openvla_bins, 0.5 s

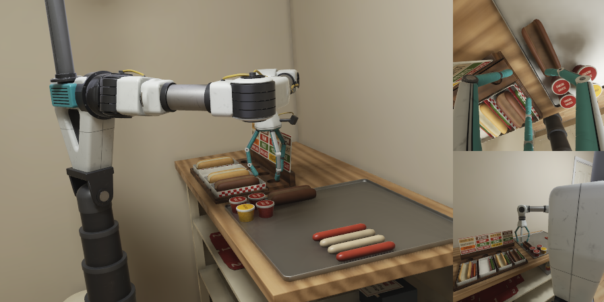R 144 70 1478, 9 96 26, -70 25 -67, 83, tips 0 -47 199, 42 24 200, -42 24 200. Base. Camera 504, -10 -97 -23

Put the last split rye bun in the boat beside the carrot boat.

157 146 109 128 128 128 121 128 128 128 128 128 128 128 128 128 128 128 128
